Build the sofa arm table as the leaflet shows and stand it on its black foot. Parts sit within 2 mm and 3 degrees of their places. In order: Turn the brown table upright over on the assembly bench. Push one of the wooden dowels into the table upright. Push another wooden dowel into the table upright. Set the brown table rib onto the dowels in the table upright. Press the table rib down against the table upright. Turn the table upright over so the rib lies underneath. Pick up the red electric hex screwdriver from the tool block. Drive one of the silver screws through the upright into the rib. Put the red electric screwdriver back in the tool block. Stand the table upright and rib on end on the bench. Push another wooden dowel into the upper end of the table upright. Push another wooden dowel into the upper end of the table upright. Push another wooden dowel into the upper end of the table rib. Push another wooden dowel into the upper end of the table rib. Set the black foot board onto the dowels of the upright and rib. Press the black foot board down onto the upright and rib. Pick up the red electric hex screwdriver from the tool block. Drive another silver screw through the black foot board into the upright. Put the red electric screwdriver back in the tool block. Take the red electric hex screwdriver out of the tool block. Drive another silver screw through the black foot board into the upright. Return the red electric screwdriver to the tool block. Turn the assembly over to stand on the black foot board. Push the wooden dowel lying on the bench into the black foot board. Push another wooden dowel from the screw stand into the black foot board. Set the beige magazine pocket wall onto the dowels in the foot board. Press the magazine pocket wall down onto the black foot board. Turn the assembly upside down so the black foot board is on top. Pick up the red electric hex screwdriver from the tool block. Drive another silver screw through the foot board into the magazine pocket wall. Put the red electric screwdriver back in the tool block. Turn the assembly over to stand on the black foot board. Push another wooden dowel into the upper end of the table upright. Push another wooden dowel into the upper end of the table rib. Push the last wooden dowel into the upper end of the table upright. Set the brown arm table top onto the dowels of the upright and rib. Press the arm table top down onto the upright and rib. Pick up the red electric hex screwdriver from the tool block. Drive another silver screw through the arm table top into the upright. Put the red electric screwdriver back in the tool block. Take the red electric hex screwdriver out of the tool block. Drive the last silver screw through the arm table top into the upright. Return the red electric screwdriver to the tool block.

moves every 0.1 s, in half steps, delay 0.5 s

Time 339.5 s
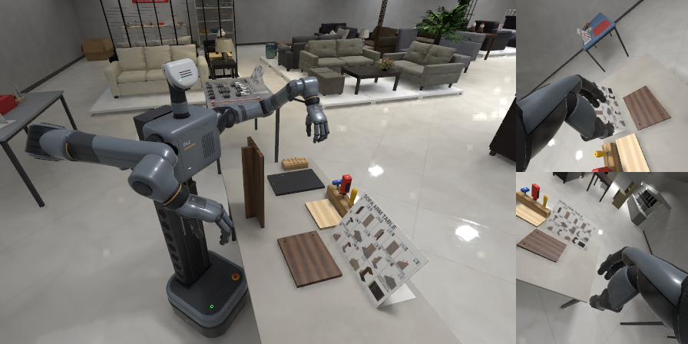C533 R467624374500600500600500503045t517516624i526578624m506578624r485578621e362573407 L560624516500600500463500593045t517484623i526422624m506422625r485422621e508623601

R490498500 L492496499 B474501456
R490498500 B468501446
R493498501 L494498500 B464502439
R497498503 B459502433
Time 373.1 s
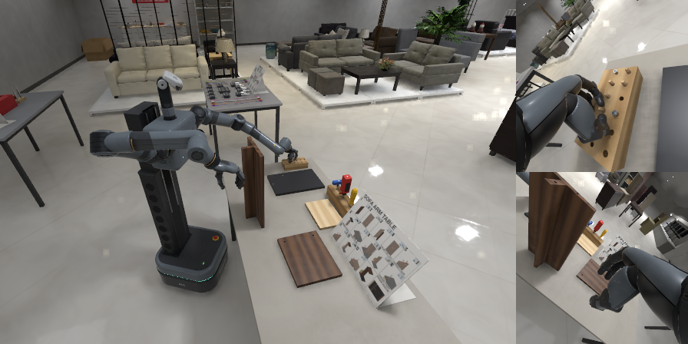C533 R469656471500600500593500537045t517516624i526578624m506578624r485578621e359605467 L559752674500600500448500415005t517469607i525439609m506456575r487460567e462671667

Lt500497500i500505500
Lt500501499i500501499
Lt501498498i500502497m500500497r500500497
hold
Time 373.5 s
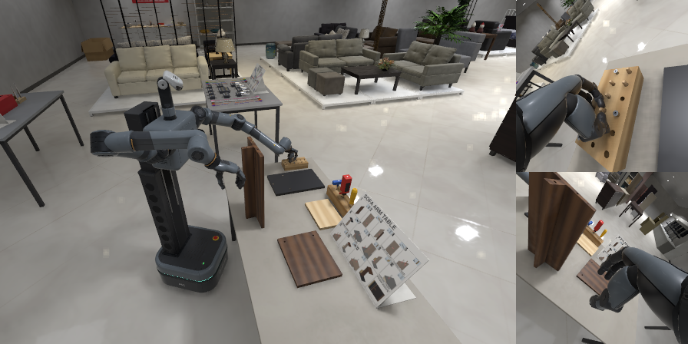C533 R469656471500600500593500537045t517516624i526578624m506578624r485578621e359605467 L559752675500600500448500415000t517466607i525443609m506456575r487460567e461671667

Lt501496499i500504499m500500497r500500497
Li500503499m500500497r500500497
Lt500498500i500502500m500500497r500500497
Lm500500497
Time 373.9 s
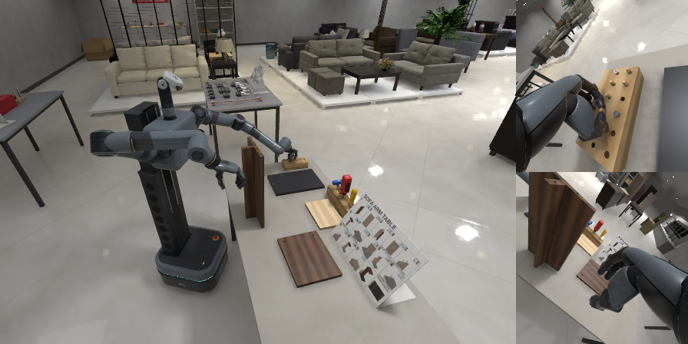C533 R469656471500600500593500537045t517516624i526578624m506578624r485578621e359605467 L559752675500600500448500415000t517465608i525445609m506456575r487460567e461671667

Lr500499499
hold
hold
hold
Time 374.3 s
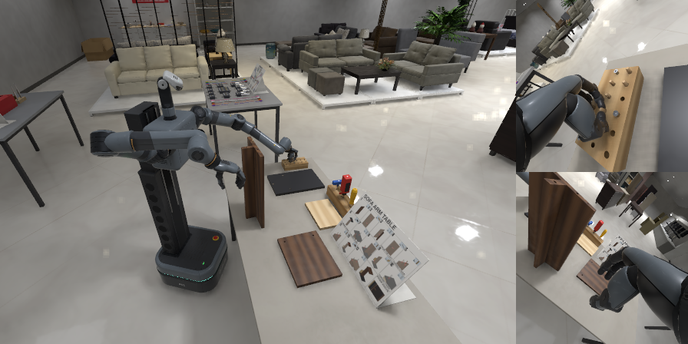C533 R469656471500600500593500537045t517516624i526578624m506578624r485578621e359605467 L559752675500600500448500415000t517464607i525445609m506456570r487460562e461671667

hold
hold
hold
hold
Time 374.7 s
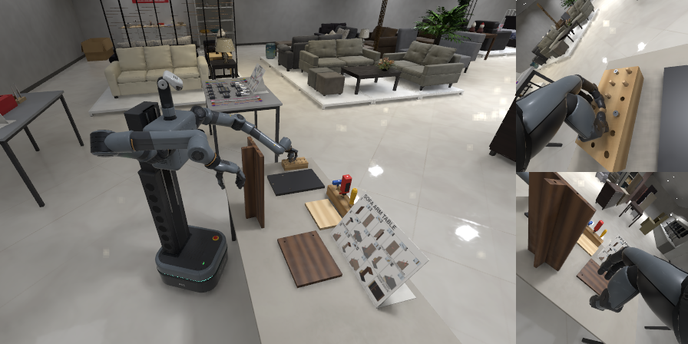C533 R469656471500600500593500537045t517516624i526578624m506578624r485578621e359605467 L559752675500600500448500415000t517464607i525445609m506456568r487459561e461671667

L500498500
L500494500
L500492500
L500490500
